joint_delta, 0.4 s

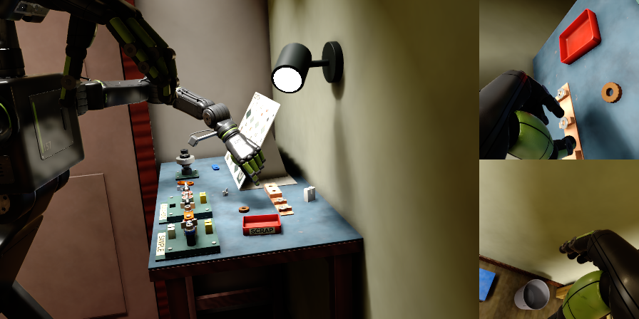R joints 130 75 -88 82 -90 95 -173, 442 -488 416, -1 0 -100, 100 0 -1, 96, tips 15 -12 123, 21 106 124, 4 106 125, -13 107 122, -28 104 102. L joints 87 57 -102 100 79 -32 -24, 549 219 77, 35 13 -93, -43 90 -3, 14, tips 15 -26 124, 15 -67 125, 6 -44 74, -10 -40 66, -21 -39 59. Torso joints 443. Base. Camera 613 -960 459, -8 96 -26, 99 6 -8

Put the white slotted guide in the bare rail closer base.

R500501500500500500500500 L482352546221655448394499t500500500i500500500m500500500r500500500l499500500 B500500500
